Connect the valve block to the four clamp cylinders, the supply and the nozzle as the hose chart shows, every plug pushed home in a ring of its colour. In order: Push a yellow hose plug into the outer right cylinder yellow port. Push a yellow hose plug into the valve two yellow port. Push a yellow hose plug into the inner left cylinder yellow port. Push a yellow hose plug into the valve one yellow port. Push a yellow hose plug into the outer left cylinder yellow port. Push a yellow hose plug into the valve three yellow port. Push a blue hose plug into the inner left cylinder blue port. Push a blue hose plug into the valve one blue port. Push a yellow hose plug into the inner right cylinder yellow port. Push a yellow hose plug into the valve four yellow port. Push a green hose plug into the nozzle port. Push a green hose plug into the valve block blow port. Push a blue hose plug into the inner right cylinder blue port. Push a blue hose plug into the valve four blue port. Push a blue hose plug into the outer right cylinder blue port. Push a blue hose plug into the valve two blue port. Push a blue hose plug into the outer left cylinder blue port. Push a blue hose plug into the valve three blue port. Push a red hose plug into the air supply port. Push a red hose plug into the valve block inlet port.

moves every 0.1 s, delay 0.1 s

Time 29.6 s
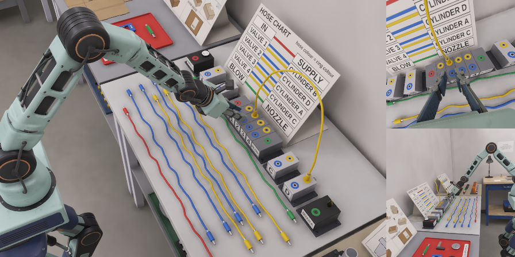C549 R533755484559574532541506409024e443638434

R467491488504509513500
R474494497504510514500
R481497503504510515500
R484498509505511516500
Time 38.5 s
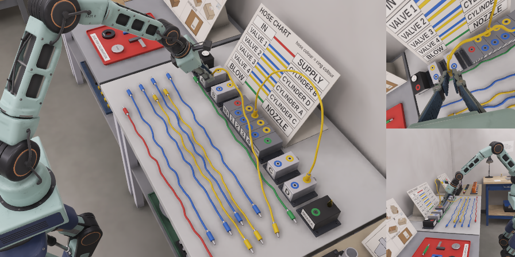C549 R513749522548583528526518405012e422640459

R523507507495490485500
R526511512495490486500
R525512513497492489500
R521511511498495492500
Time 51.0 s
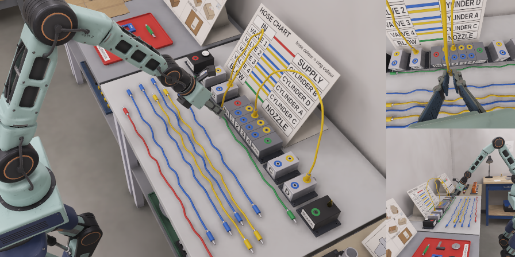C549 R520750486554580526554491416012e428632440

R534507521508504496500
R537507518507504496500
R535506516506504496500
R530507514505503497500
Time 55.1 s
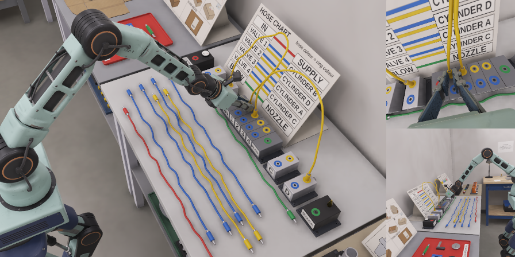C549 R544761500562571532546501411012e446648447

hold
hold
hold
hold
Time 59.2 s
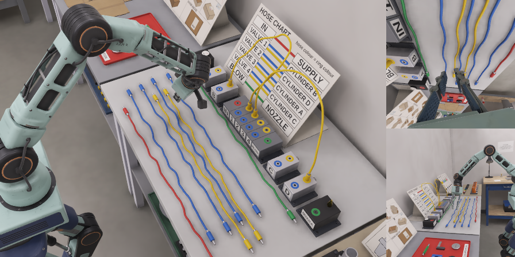C549 R488759509478583552422517439024e444644443

R487511512505511514500
R488514514505510513500
R488516516504508512500
R491515514503506509500
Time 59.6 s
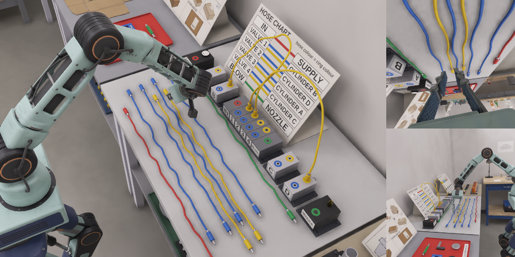C549 R483764515471574560413505451024e448648443

R495511510502504505500
R497506505501503502500
R499503502
hold
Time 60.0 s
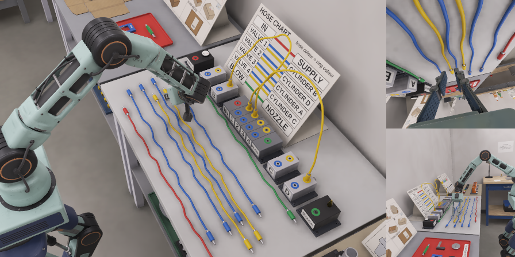C549 R481768518469571563410500457024e451652445

R500500500
hold
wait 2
R494503513501499501496
R488505525
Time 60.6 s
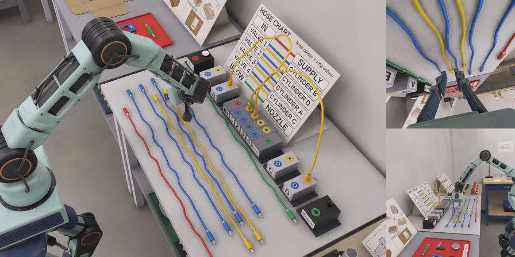C549 R480768520469571564410500456023e452653446

R488508526500499501500
R491508518
R497507510
R501505505
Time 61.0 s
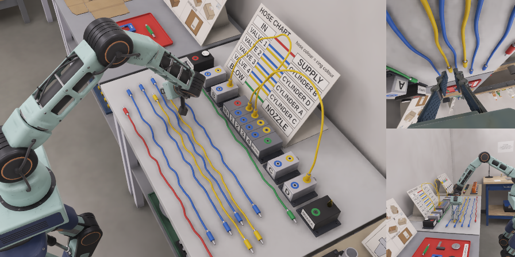C549 R476771528467570563411499455020e451656450

R504505502
R505504502
R504505501
R501507500
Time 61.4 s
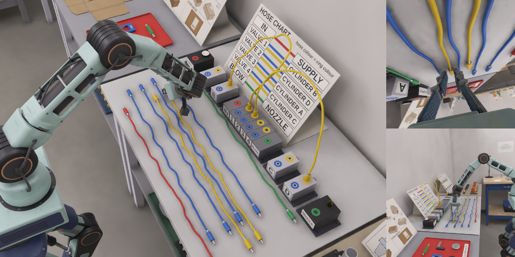C549 R478773530468570563411499455020e452658451

R500505500
R500503500
R500503500500500500480
hold
hold
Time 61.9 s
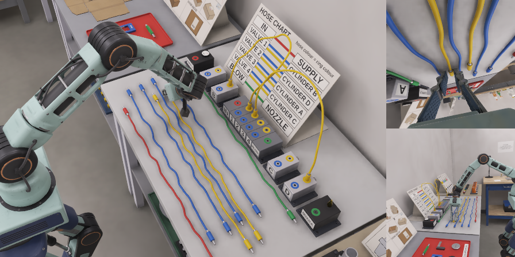C549 R478774529467570564411499455020e453660451

hold
hold
hold
hold
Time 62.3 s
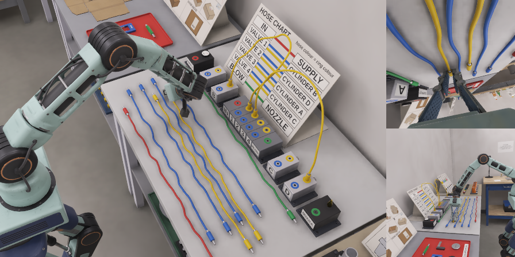C549 R478774529467570564411499455012e453660451

hold
R501490501498497495500
R502479502496494490500
R502473503495491487500
R505476503495490487500
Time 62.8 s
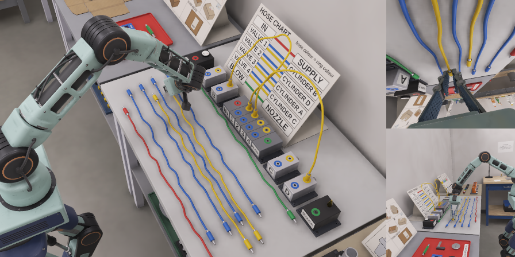C549 R478769530471575559414506450012e450655451

R508481504495489486500
R509486504495489486500
R509488504495489486500
R509488504495490486500
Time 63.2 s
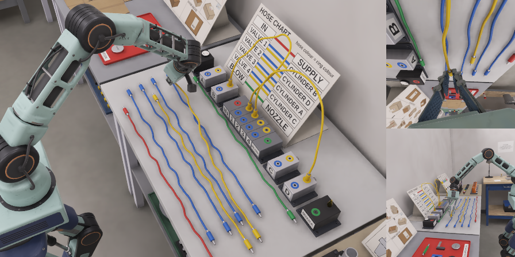C549 R482761532478584549426518435012e441649454

R509487505495490485500
R508488505495489485500
R508489504495489485500
R509488504496490485500
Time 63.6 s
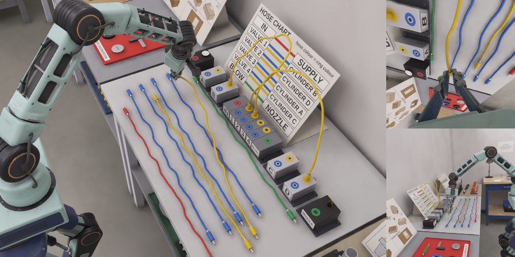C549 R485756533490591540443528423012e435647457

R508488504496490486500
R508489503495489486500
R508490504495489486500
R509491504495490485500
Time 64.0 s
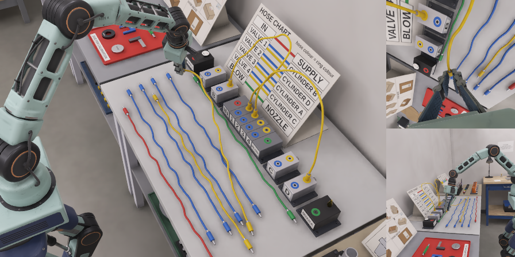C549 R490750535506594533466533412012e427644460

R509494504495490485500
R510497504495490485500
R511499504495490485500
R512500504495489485500
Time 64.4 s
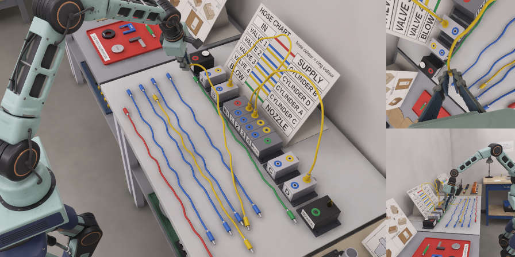C549 R494749537520594529485532407012e423643462

R512500504495489486500
R512500504495490486500
R511500504495490485500
R511500504495489485500
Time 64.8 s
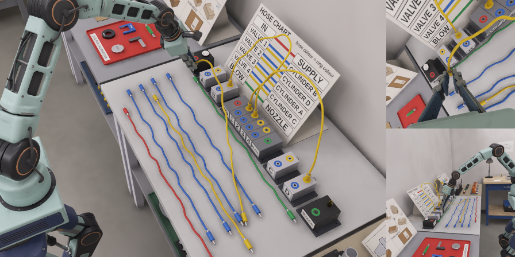C549 R499749538535590527507526404012e419644466

R511501503496489485500
R512502503496490485500
R515503505495490485500
R518505508495490486500
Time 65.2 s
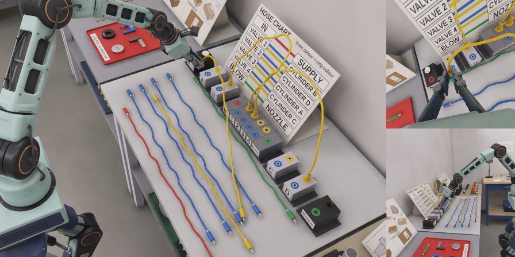C549 R505750540552581528530514406012e413647471

R522509512495490486500
R525511514496491487500
R523511513497493490500
R519509510499495494500
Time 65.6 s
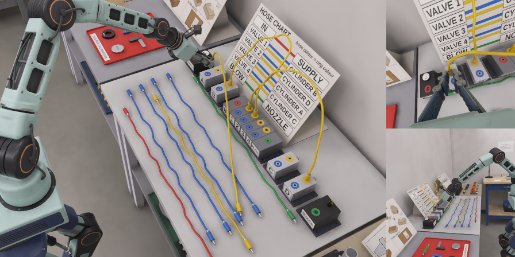C549 R514753545561573531543503410012e413654476

R514506506500498497500
R508503503
hold
R500500500
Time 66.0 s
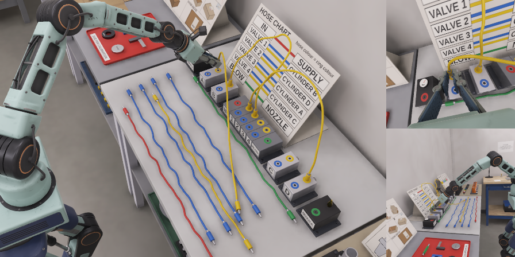C549 R519756548563571532545500411012e417659479

hold
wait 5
R500503501499500499500
R501506501
R501506500
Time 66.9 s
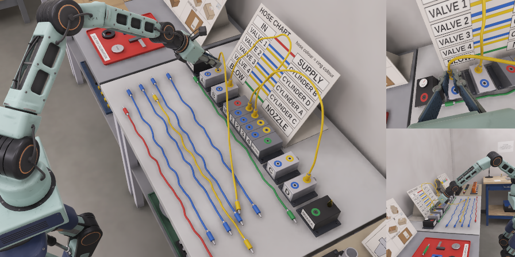C549 R519757548563571532545500411012e416660480

R500506499
R499505499
R499506500
R499507500
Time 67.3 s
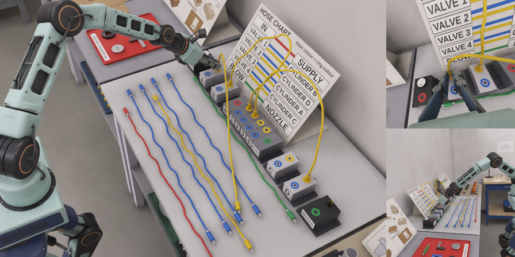C549 R519759547564570532545499411012e416662481

R499507500
hold
hold
R500511500498500503500
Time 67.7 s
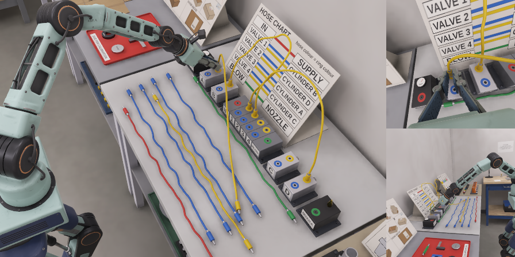C549 R519759547564570532545499411012e416662481

R500516500498500504500
R499516500498500504500
R498517499
R498518499498500502500
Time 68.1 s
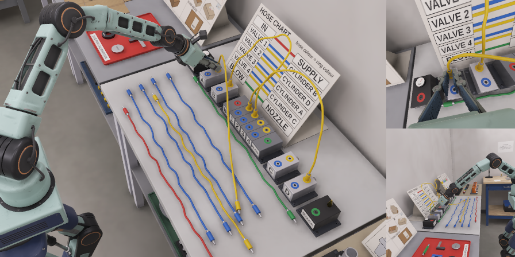C549 R520760548562572531545500411012e418663481

R497516499499500500500
R498507499
R500502500499500501500
R500499500
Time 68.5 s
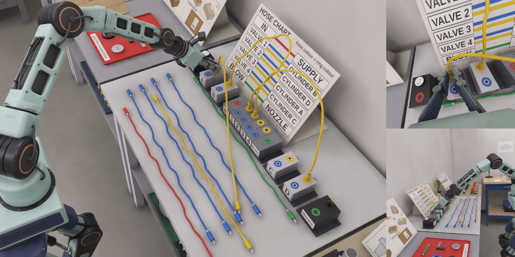C549 R519761548564570532545499411012e416664482

R500498500
hold
R500498500
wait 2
R500498500501500500512
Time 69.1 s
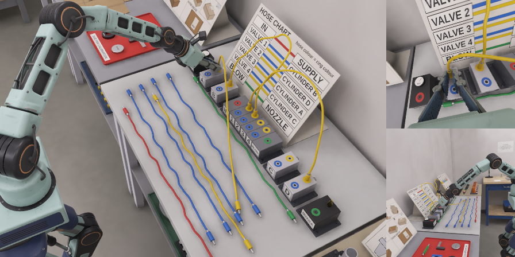C549 R519761548563571531545499411012e417663481

hold
hold
hold
R494499497499500500500
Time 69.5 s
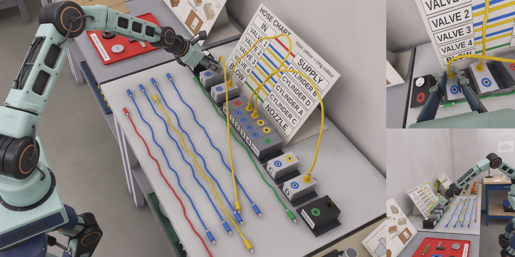C549 R520761548563571532545500411024e417663481

R485494492499499500500
R475489488498498501500
R467487483495497503500
R461487480492496504500
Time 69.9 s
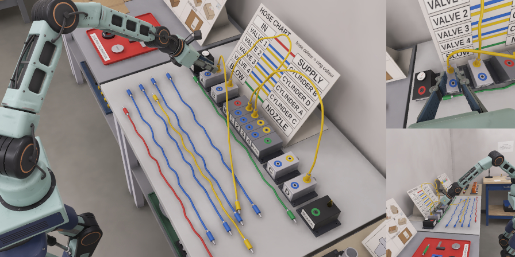C549 R513758545562572532547499412024e412657479

R460488478491495505500
R468489474489494506500
R483492469487492507500
R497495464486491508500
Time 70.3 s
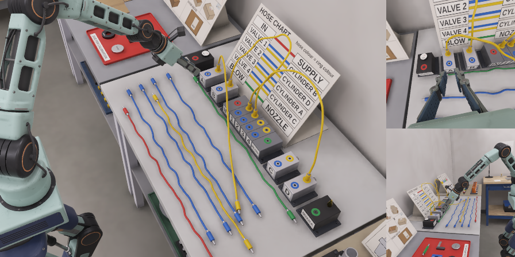C549 R497753535555579527554491416024e405644470

R507497459485491508500
R513497456484491509500
R514498456484491509500e526495481
R514499457485491509500e522499485
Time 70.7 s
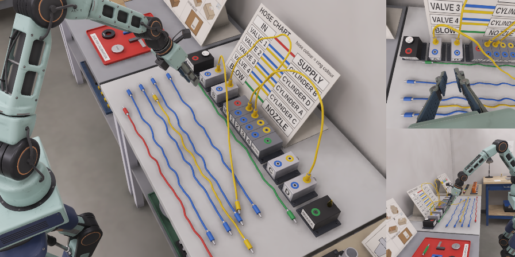C549 R499751518543589515566481428024e416637459

R513499459485491508500
R513499458485491508500
R513499457485490508500
R514501457485490508500
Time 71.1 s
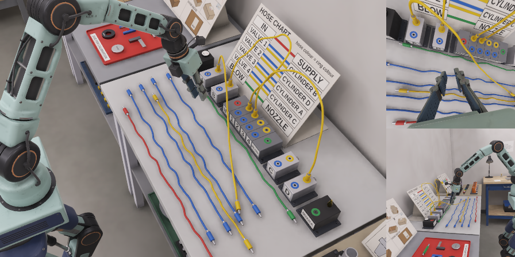C549 R504750500530595499578475443024e424637453

R513502458484491508500
R515504459484491508500
R517506458485491508500
R518509457485491508500
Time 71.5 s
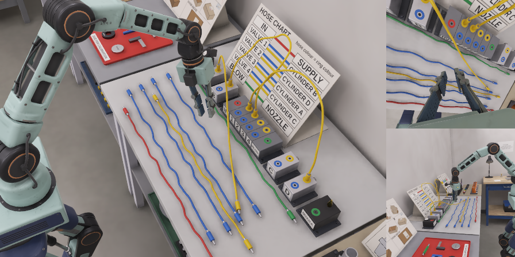C549 R510751481519596481589474462024e433641452

R518510458485491508500
R518510458485491507500
R518510457485491507500
R518510457485491507500
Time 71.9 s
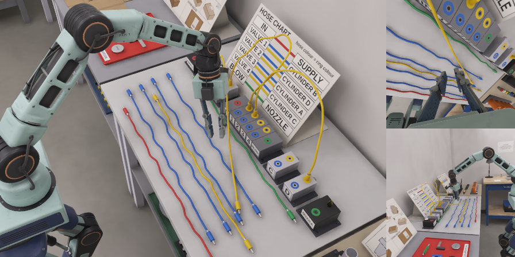C549 R519755460511591460596480482024e444650452

R518511457485491508500
R517512458485490508500
R516513458485490507500
R513514463487492506500
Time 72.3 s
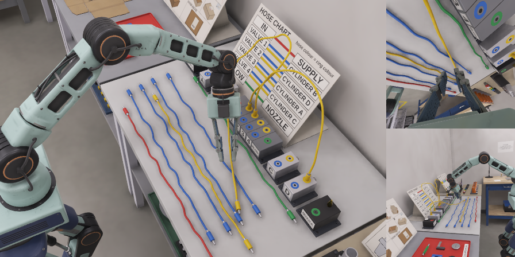C549 R526759444508583444599489498024e451658453

R510516468488493505500
R506516476491494504500
R502512486494496503500
R501507492
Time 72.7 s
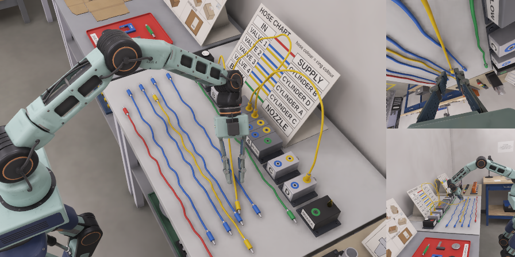C549 R531766430508573432600499510024e456667454

R501503497499499500500
hold
hold
hold
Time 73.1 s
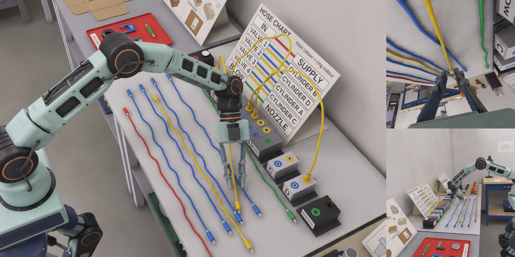C549 R531768428508571430599500512024e457668454

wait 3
R502504489500500500490
R503508478500501501500
R502511481
R501511492
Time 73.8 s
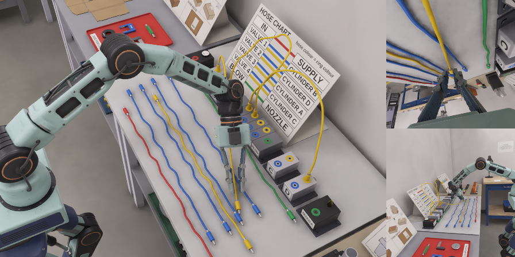C549 R532770422507571430599501511014e459669452

R500510498
R501508499500500500508
R500505500
hold
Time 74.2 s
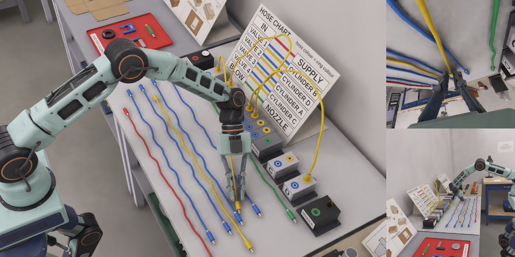C549 R532774421507571430599501511015e460671452

hold
hold
R500500496
R500500493
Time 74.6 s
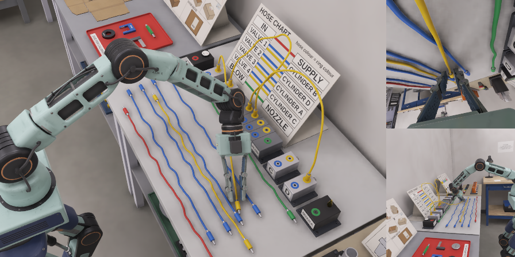C549 R532774420507571430599501511022e460671452

R500500489
R501500489
R501502492
R501503497
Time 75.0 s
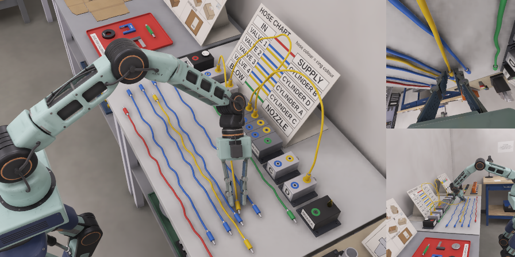C549 R532774416507571430599501511022e460670450

hold
R500503499500500500490
R500503499500500500490
R500504499500500500490
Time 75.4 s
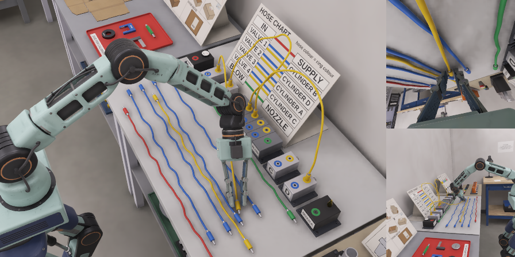C549 R532774416507571430599501511015e460670450

R500503500500500500492
R500503500500499500493
R500503500500499500493
R500503500500500500494
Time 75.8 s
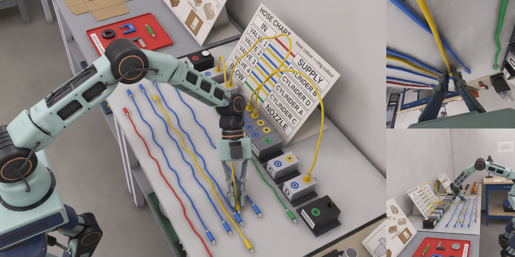C549 R532774416508570429599501512012e460670450

hold
hold
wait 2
R500490501505503498500
R500477502510506495500
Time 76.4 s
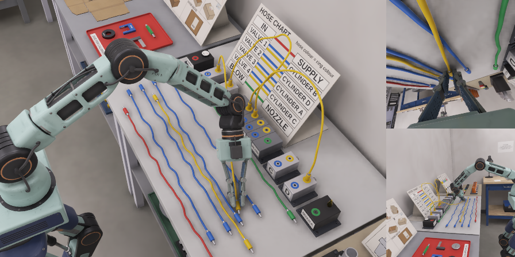C549 R532774416508570429599501511012e460670451

R499471505513508493500
R499474509514509493500
R499480513514509493500
R498484516514510493500
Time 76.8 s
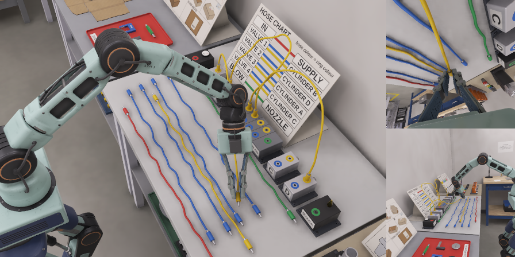C549 R532764418508581442600491500012e456658444

R497486517514509493500
R497486518515509492500
R496486517515509492500
R496487517514509493500
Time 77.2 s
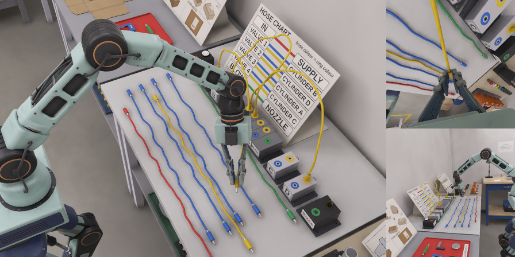C549 R531758426511591459597481483012e451647438

R496487517514509493500
R496487517515510492500
R496488517515510492500
R496490518514509493500
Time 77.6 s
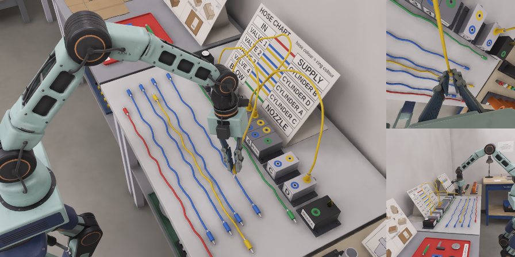C549 R529751434518596480589475462012e442637431

R497492521514508493500
R497494523515509492500
R497497525515509492500
R497499527515509492500
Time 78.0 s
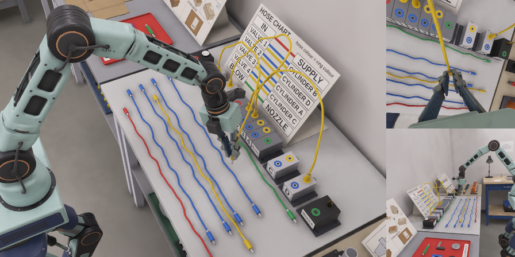C549 R527749442527596496581475447012e437633428

R497500528514509493500
R497501529515509493500
R498501528515509492500
R498501528514509492500
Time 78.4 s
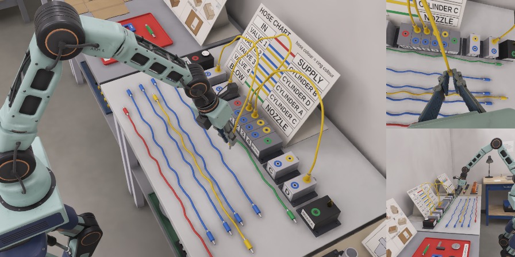C549 R526749455538592512569480431012e433630426

R498501529514508492500
R501502528514508493500
R510503525512507494500
R519505523510506495500
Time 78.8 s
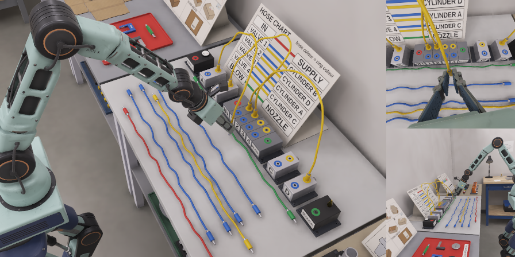C549 R526749467551583524557489419012e433629425

R528506521509505495500
R535506519508504496500
R536507518506504496500
R535507517506504496500
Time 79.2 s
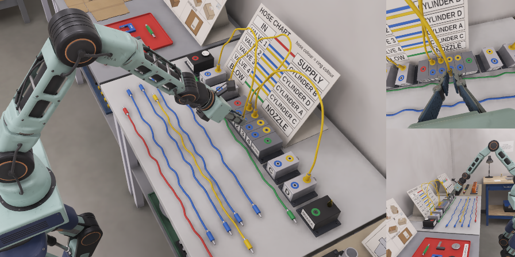C549 R539752477559575530549497413012e445638427

R528507515504502497500
R522506510503501498500
R514505507
R508504503
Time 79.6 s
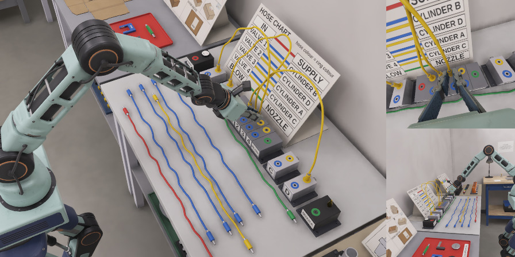C549 R550755483562571532546500411012e451644429

R503501502
hold
R500500500
hold
